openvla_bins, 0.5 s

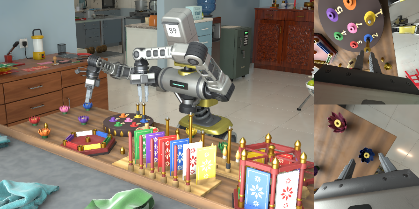R -370 -33 2264, -20 94 28, 0 -28 96, 70. L -63 -24 1952, 6 99 9, 97 -8 25, 17. Base. Camera 680, -1 -96 -29

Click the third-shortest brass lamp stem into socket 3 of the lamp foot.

128 128 128 128 128 128 162 156 129 58 124 152 134 40 128 128 128
